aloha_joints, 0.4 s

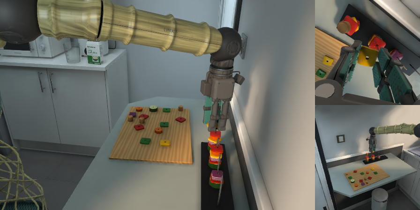R joints 116 35 42 56 -53 -77 11, 948 -472 161, 0 1 -100, -6 -100 -1, 34. Torso joints 686. Camera 637 -1072 525, 20 88 -43, 98 -22 1
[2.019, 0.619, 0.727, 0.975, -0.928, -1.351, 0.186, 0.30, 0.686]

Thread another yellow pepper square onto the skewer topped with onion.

[1.989, 0.648, 0.681, 0.847, -0.890, -1.372, 0.306, 0.28, 0.685]
